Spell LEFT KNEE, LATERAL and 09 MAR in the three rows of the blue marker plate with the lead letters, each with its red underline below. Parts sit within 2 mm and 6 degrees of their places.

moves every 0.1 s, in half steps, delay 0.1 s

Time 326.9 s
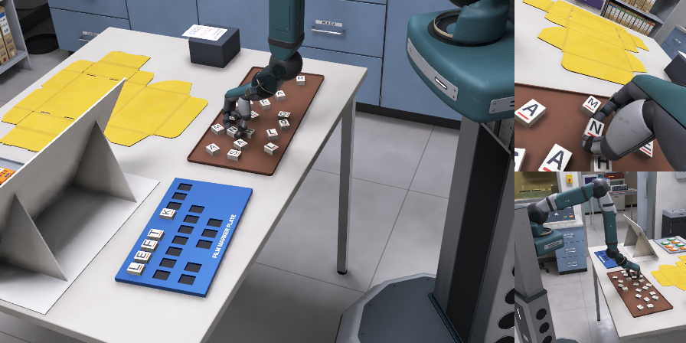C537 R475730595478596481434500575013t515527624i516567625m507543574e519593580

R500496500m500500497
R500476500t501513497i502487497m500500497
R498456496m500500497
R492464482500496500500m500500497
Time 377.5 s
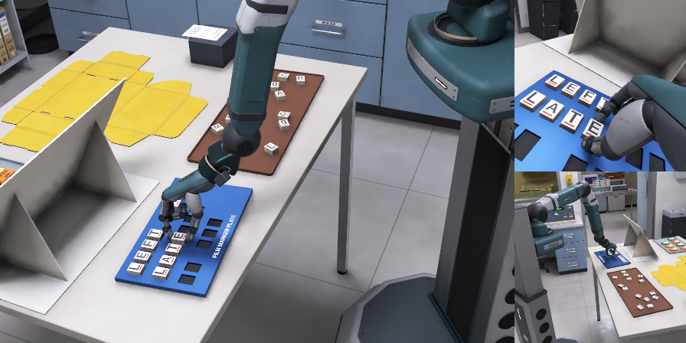C537 R450728500490591461403500525015t515527624i515568626m507544563e511598523

Rt500494500i500506500m500499506
Rt500494500
Rm500500506
R500492500m500500506
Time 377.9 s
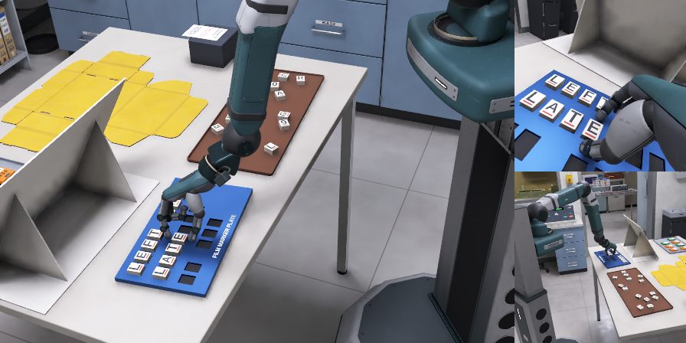C537 R450728500490592461403500525023t515521624i515573625m507543568e511598523

R500476500
R505470515500504500500t500501500i500499500
R516480545500508500500t500502500i500498500
R529490583500516500500
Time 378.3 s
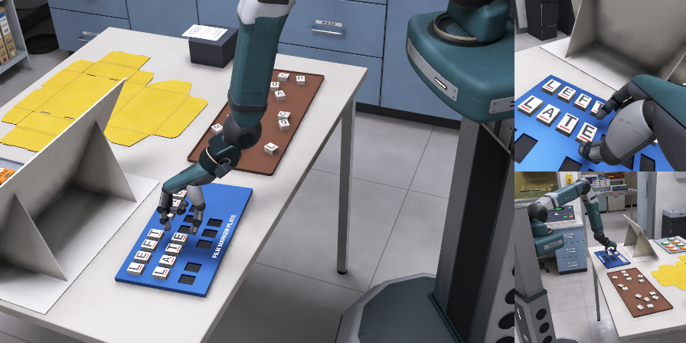C537 R451724501490591461404500526024t515519624i515574626m507543574e511594524

R541496615500522500500
R551498633500526500500
R558498638500530500500
R560500637500530500500
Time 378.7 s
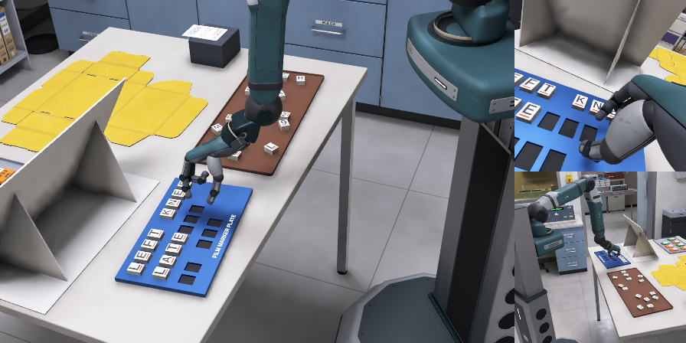C537 R460723527483591463410500543022t515521624i515572626m507543574e511590536

R559502631500530500500
R559502625500530500500
R559500620500530500500
R557500617500530500500
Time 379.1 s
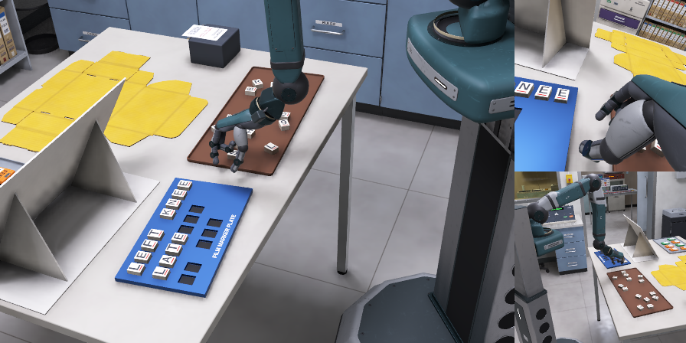C537 R471723551475591467420500560022t515521624i515572626m507543574e512588554

R556500615500530500500
R554502609500530500500
R552502606500530500500
R552500606502530499500
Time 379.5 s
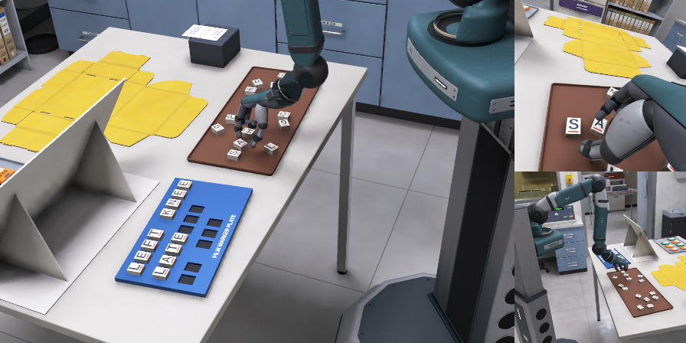C537 R483723575468591473436500577022t515521624i515572626m507543574e517588571

R552500606502528499500
R550500607502530499500
R549502607500530500500
R548500610500530500500
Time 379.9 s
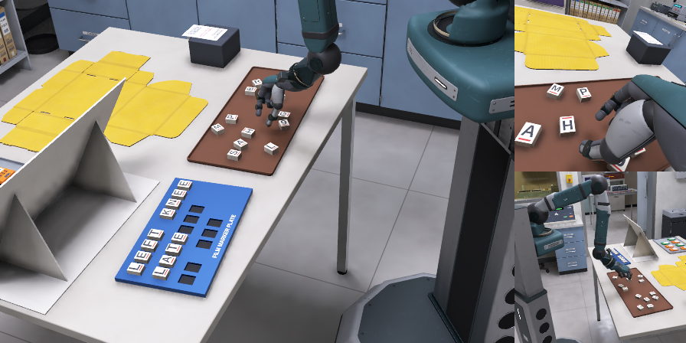C537 R495723601463591482457500590022t515521624i515572626m507543574e525588587

R548500612502528499500
R552500615502528499500
R554500618502528499500
R556500619500528500500
